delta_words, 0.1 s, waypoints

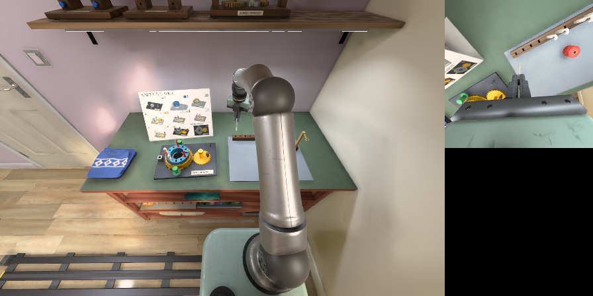R 82 520 646, 0 100 0, 93 0 -37, 4. Base. Head 0 50. Camera 724, 0 77 64, 100 0 0

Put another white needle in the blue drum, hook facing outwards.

R left 110 up 10 near 30 cw 27 close 4 B500499500 E499500
